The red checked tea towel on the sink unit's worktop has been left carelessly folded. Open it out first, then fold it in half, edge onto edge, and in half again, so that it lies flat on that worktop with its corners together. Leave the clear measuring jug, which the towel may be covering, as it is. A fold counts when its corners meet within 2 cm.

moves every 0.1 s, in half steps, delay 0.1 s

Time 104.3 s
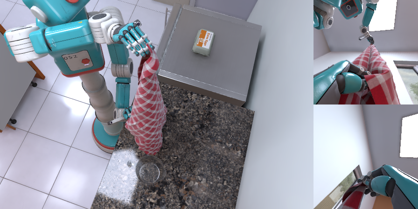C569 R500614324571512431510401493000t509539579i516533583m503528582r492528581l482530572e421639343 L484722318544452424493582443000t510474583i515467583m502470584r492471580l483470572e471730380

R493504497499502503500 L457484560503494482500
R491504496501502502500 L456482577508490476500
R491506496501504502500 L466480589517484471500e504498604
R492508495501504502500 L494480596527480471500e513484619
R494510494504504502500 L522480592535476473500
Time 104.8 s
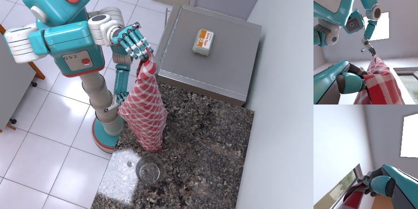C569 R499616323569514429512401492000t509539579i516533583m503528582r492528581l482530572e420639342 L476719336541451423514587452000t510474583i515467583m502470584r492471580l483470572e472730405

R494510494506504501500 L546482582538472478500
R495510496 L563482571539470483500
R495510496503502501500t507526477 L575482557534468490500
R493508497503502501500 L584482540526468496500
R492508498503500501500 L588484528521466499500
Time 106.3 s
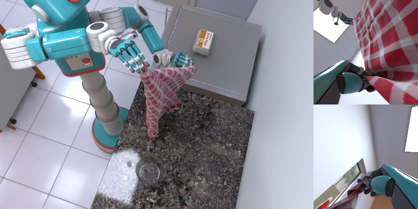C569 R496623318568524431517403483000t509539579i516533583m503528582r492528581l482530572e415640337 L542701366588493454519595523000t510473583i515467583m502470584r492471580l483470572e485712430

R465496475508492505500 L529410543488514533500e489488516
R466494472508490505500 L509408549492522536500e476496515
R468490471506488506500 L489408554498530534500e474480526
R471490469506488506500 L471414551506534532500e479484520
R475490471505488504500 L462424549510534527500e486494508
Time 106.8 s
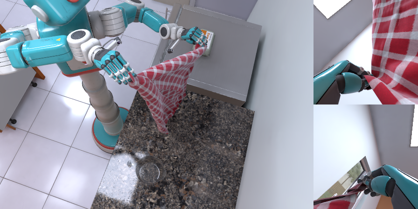C569 R489622310573531439523405479000t509539579i516533583m502528583r492528581l482530572e406640333 L545679377577516438493598517000t510473583i515466583m502470584r492471580l483470572e479707436

R479490478504490502500 L464442541509528522500e498500501
R486492485504494502500 L470456528507524515500e509496499
R490494492503496501500i494477485 L483476518505512508500e510500496
L492490510
hold
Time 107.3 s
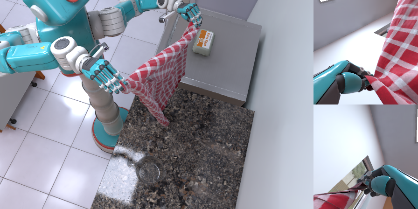C569 R486620306576534444526406477000t509539579i516533583m502528583r492528581l482530572e403640332 L539668384560531426482595525000t510473583i515466583m502469584r492471580l483470572e480707436

hold
hold
hold
E509488
L497498502 E526465
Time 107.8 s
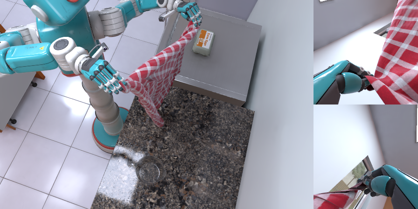C569 R486620306576534444526406478000t509539579i516533583m502528583r492528581l482530572e403640332 L538668385560531426482595525000t510473583i515466583m502469584r492471580l483470572e480707436

E543440
E550431
E540444
hold
hold
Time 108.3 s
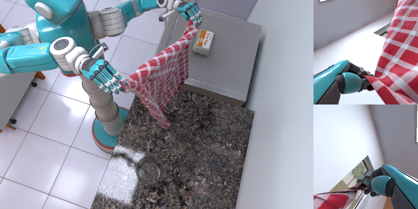C569 R486620306576534444526406478000t509539579i516533583m502528583r492528581l482530572e403640332 L538668385560531426482595525000t510473583i515466583m502469584r492471580l483470572e480707436

hold
hold
hold
hold
hold
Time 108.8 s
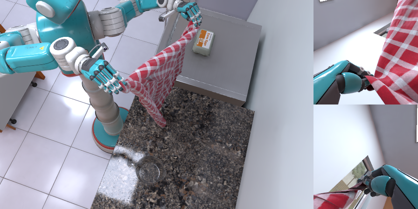C569 R486620306576534444526406478000t509539579i516533583m502528583r492528581l482530572e403640332 L538668385560531426482595526000t510473583i515466583m502469584r492471580l483470572e480707436

hold
hold
hold
hold
hold
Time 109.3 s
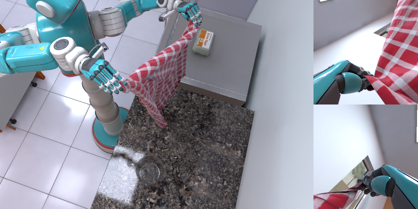C569 R486620306576534444526406478000t509539579i516533583m502528583r492528581l482530572e403640332 L538668385560531426482595525000t510473583i515466583m502469584r492471580l483470572e480707436

hold
hold
hold
hold
hold
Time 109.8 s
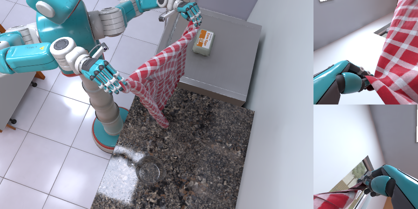C569 R486620306576534444526406478000t509539579i516533583m502528583r492528581l482530572e403640332 L538668385560531426482595525000t510473583i515466583m502469584r492471580l483470572e480707436

hold
hold
hold
hold
hold
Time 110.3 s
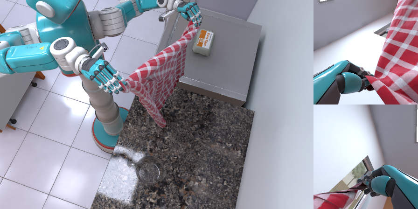C569 R486620306576534444526406478000t509539579i516533583m502528583r492528581l482530572e403640332 L538668385560531426482595525000t510473583i515466583m502469584r492471580l483470572e480707436

hold
hold
hold
hold
R496510499501498504500 L497500503501502502500
R495526498505496509500 L498500505504504505500
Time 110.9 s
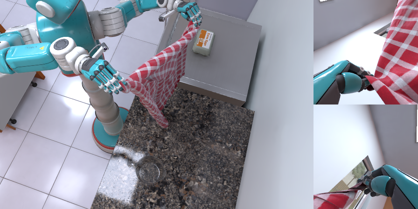C569 R486621306576534445526406477000t509539579i516533583m502528583r492528581l482530572e402640331 L538668385560531426482595526000t510473583i515466583m502469584r492471580l483470572e480707436

R494544494507494514500 L499500509509508507500
R492558490511492519500 L500502513511510509500
R492572488513488525500 L501504515515512512500e521496495
R492580488515488526500 L503504514515512514500e526498491
R492578488515490525500 L503504514515512512500e525494493
